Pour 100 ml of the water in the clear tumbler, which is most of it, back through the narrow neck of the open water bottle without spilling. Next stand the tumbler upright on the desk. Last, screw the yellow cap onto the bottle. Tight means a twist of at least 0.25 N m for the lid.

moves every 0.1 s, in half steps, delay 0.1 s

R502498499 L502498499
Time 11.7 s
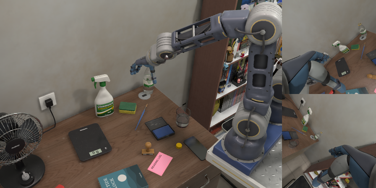C540 R631694570500600500428500569081t513490603i518589604m503590605r489590602e680615486 L510693503500600500572500431081t513510603i518411604m503411605r489410602e593610456

hold
Li501500500r500509501
Lm501500500r500536496
Li502500500m502500500r502554473
Lr502546457
Lr502524461
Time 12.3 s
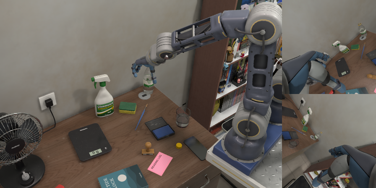C540 R631694570500600500428500569081t513490603i518589604m503590605r489590602e680615486 L510693503500600500572500431081t513510603i519411604m505411605r490455590e593610456

hold
Lr500501493
Lt500499500i500501500m500501500r500499495
R501502504500502500500 L502504499t500488501i500515501m500512500
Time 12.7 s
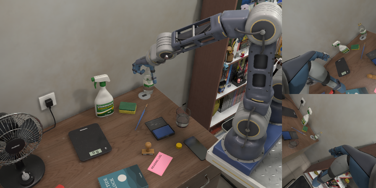C540 R631694570500600500428500569081t513490603i518589604m503590605r489590602e680615486 L510693503500600500572500431081t513511603i520411604m505411605r491468559e593610456

R500508517502504499500 L504512499498502501500
R494518541502508499500 L506530501494504502500t500485501i500513500m500512500
R491528565502514499500 L505546504492506503500t500489500i500504500m500511500
R489530571502514496500 L506552505491506501500t500494500i500505500m500505500
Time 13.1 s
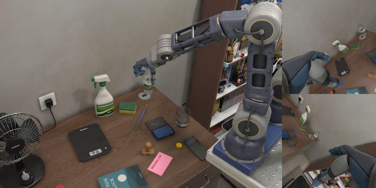C540 R630696575501600500430500571081t513490603i518589604m503590605r489590602e677613491 L510697504499600498571499430062t513499604i520426605m505422605r491466556e592610457

R491526560504512495500 L505544504494506502500t500496500m500505500
R492524552503512498500e435490553 L505540504494506502500t500494500
R494524548503510498500e413492546 L504536502494504502500t500498500m500503500
R495522538502508496500e386496533 L504532502496504501500t500490499i500505500m500505499r500500499
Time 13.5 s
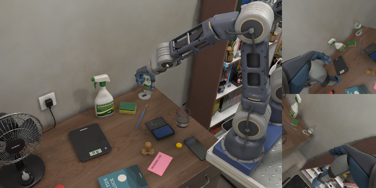C540 R628703589503600501437501578081t513490603i518589604m503590605r489590602e663610506 L511707505498600492568496427049t513491605i520430605m505429605r491466556e587611460

R493516529506508498500e380504520 L504524499t500501500i500501500m500501500r501500500
R494516526507508500500e402508520 L504520499498502501500t500502500
R492514523506504498500e429512520 L504520499498504501500i500498500
R496518522503506498500e447512525 L504520502498504501500
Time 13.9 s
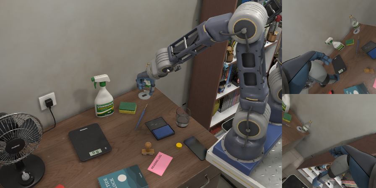C540 R626708597506600505442499582081t513490603i518589604m503590605r489590602e636611513 L511714505497599490566494425045t513489604i520432605m505431605r492466556e582612462

R493518522504506499500e456512524 L503520500498502501500r499500500
R490524524506506498500e452516529 L504526502498504501500
R484540533510508498500e431528541 L505538504497506502500
R480552541514510495500e408542550 L505550504497506502500
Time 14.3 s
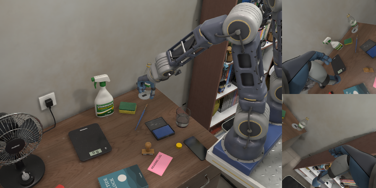C540 R624713603508599508446497584081t513490603i518589604m503590605r489590602e624615520 L512720506496599488564494423047t513490604i520431605m505431605r491466556e576614461

R480560541516510499500 L505556504497508502500
R479564539517510503500 L502554503497508502500
R480568538517510507500 L501554509498508504500
R478572535515508519500 L503560515498510504500
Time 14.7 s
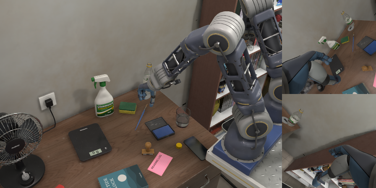C540 R620725611510598517452489587081t513490603i518589604m503590605r489590602e607625529 L512730507494599486560493421047t513490604i520431605m505431605r491466556e563619454

R475574527514506527500 L504566519499512506500
R470566516509504533500 L507564527500514507500
R463558504505502535500 L509562530501516509500
R464550494502500538500 L516558533503518508500e427576493
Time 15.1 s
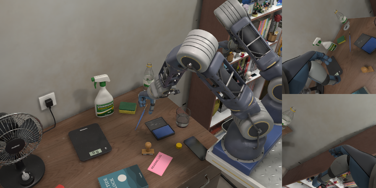C540 R612742618490596526460472587081t513490603i518589604m503590605r489590602e592647545 L513746512487598486552494415047t513490604i520431605m505431605r491466556e541635449

R465546485498500538500 L520558535505518507500
R469542480495498538500e517534552 L524556534507518507500
R473542475494498536500e522532553 L527556535507518507500
R475540471491498536500 L532554531508518504500
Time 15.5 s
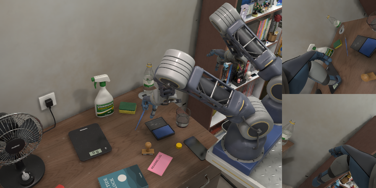C540 R604752615467591525468464588081t513490603i518589604m503590605r489590602e593654553 L516757519481598491542499409047t513490604i520431605m505431605r491466556e530648448

R476540466489498537500 L535554529510518503500
R478538462486498536500 L540554526512516499500
R480536458485500535500 L545554522510516498500e465590492
R483536455482500534500 L546552517510514498500
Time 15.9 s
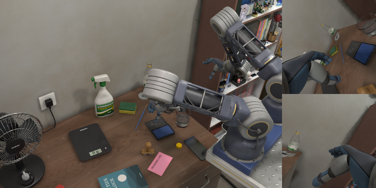C540 R598760608443581518477464590081t513490603i518589604m503590605r489590602e596663563 L523770526479598500530507405047t513490604i520431605m505431605r491466556e521665448

R486538452481498533500 L548550513509514496500
R489536446481498533500e526552540 L552548508507512493500
R491536442479500532500e547546550 L554548504503510490500
R492538440477500530500e563546556 L557544497499510491500
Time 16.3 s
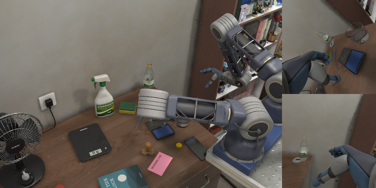C540 R593769596423564507486473595081t513490603i518589604m503590605r489590602e603677574 L535783530484598509520512403047t513490604i520431605m505431605r491466556e515686448

R494542436476500529500e573556556 L557540487495510489500
R498548431474500526500e581566553 L558538479494508487500
R499552425472498522500e587576547 L559534476492506489500
R499560425472498519500e591590539 L554530477490504490500
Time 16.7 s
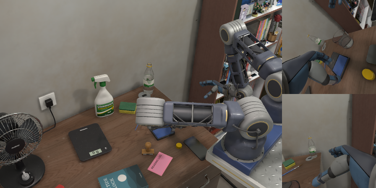C540 R592777583413549498490486599081t513490603i518589604m503590605r489590602e616687583 L546791528492599507514508401047t513490604i520431605m505431605r491466556e514693449

R496566432477496516500e590600527 L547526477490504490500
R492572450486494512500e562596512 L535518483494504492500
R487570470496494508500e522586497 L522510490497502495500
R487554485501494504500 L510504493
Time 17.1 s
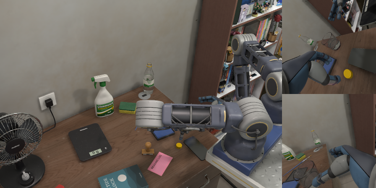C540 R590791569407536489489501599081t513490603i518589604m503590605r489590602e633708589 L556797523499600501512501401047t513490604i520431605m505431605r491466556e514698452

R493536493502494503500
R497516500
L500498500
hold
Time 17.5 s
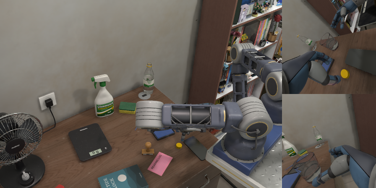C540 R588800567407534486485500599081t513490603i518589604m503590605r489590602e633717587 L557797522500600500512500401047t513490604i520431605m505431605r491466556e514698452

hold
hold
hold
L502498499
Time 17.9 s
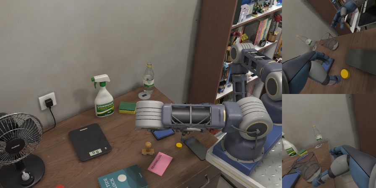C540 R588800567407534486485500599081t513490603i518589604m503590605r489590602e633717587 L557797522500600500512500401047t513490604i520431605m505431605r491466556e514698452

R503496498
hold
hold
R500498500 L502498499
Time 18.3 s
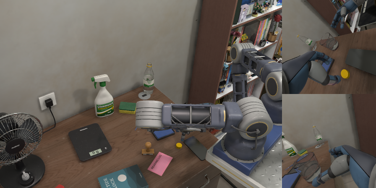C540 R588800567407534486485500599081t513490603i518589604m503590605r489590602e633717587 L557797522500600500512500401047t513490604i520431605m505431605r491466556e514698452

R500492510502500496500
R496484522503498490500
R492470545504494485500
R488458562505490479500
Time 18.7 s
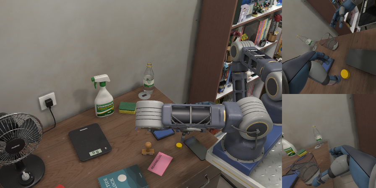C540 R588798570408537486485499599081t513490603i518589604m503590605r489590602e632713588 L557797522500600500512500401047t513490604i520431605m505431605r491466556e514698452

R485450576506488474500
R484446585507488471500
R484444589508488470500
R483444587508488470500
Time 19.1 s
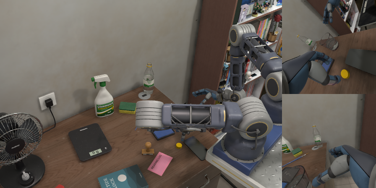C540 R584788588420556480475499597081t513490603i518589604m503590605r489590602e624682585 L557797522500600500512500401047t513490604i520431605m505431605r491466556e514698452

R483448580507488471500
R486454571506490474500
R491468550505492482500
R495480531505496489500
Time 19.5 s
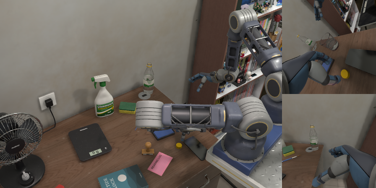C540 R581778605435572477467500594081t513490603i518589604m503590605r489590602e620666579 L557797522500600500512500401047t513490604i520431605m505431605r491466556e514698452

R499490516
hold
R502498499500500500500
hold
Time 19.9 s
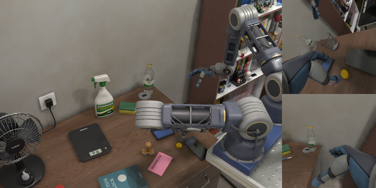C540 R581776608437574477466500594081t513490603i518589604m503590605r489590602e620665578 L557797522500600500512500401047t513490604i520431605m505431605r491466556e514698452

R500498497
R499498496497498500500
R496500488493498500500
R495504479486498498500
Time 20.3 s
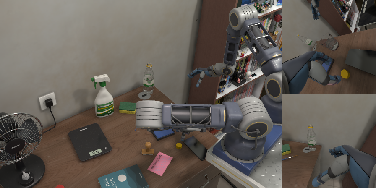C540 R581776607438574476465501594081t513490603i518589604m503590605r489590602e620664578 L557797522500600500512500401047t513490604i520431605m505431605r491466556e514698452

R493506466479496495500
R490506458474496494500
R492508450469496490500
R495512445465496485500
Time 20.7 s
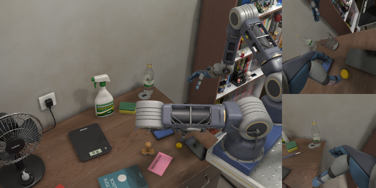C540 R579778601440572464463515592081t513490603i518589604m503590605r489590602e620663577 L557797522500600500512500401047t513490604i520431605m505431605r491466556e514698452

R499512442465496481500
R503510442466498475500
R511510446469500470500e496484491
R516510452476504466500e496484491
